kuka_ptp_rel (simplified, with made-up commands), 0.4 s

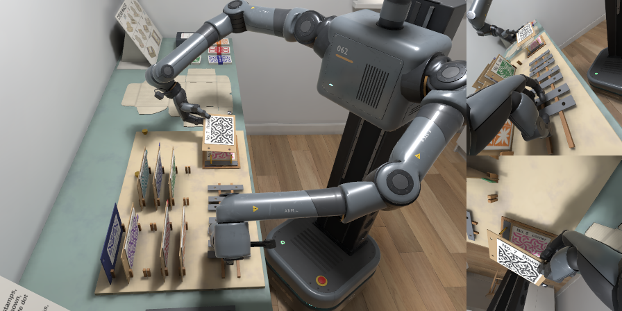R joints 27 85 -45 90 120 -98 62, 371 -392 124, -63 75 -19, 2 -23 -97, 0, tips 17 40 123, 24 55 124, 6 54 124, -13 42 57. L joints 57 23 -51 55 95 -80 -84, 601 49 34, 0 0 -100, 40 92 0, 13, tips 17 -26 108, 26 -66 109, 6 -44 75, -13 -40 67. Torso joints 638. Base. Camera 924 459 814, -48 -59 -65, -80 60 3

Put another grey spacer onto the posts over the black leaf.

R: PTP_REL {A1 1.14, A2 -4.38, A3 -1.30, A4 -5.89, A5 0.23, A6 -4.40, A7 -0.76}
L: PTP_REL {A1 -0.05, A2 0.08, A3 -0.02, A4 0.25, A5 -0.03, A6 0.03, A7 0.14}
L: GRIP(13.3)
